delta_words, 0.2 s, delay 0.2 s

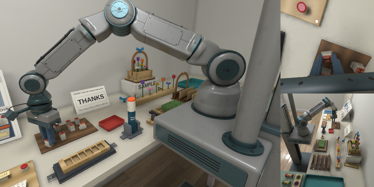R -344 353 468, -1 100 0, -92 -1 39, 21. Base. Camera 385, 0 34 94, 100 0 0

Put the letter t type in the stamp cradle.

R right 3 up 26 near 1 tipaway 0 close 5 B500500500
